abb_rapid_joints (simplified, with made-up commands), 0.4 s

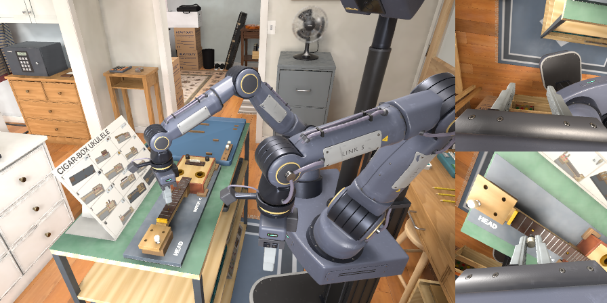R joints -27 51 -14 70 -9 68 2, 539 -60 979, -1 -1 -100, 33 -94 0, 16. L joints 35 -9 26 108 -16 77 -24, 301 320 1114, 2 -1 -100, -30 -96 1, 58. Torso joints 523. Base. Camera 436 727 1606, -11 -85 -51, -99 14 -2
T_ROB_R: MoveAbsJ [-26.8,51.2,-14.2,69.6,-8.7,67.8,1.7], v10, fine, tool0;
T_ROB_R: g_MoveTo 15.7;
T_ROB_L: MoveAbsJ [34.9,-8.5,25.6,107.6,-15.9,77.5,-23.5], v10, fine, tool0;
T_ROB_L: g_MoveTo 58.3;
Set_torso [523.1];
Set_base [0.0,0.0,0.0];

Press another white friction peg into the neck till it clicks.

T_ROB_R: MoveAbsJ [-28.6,66.5,-12.3,45.1,-7.0,78.0,5.4], v300, fine, tool0;
T_ROB_R: g_MoveTo 0.0;
Set_base [0.1,0.0,0.0];
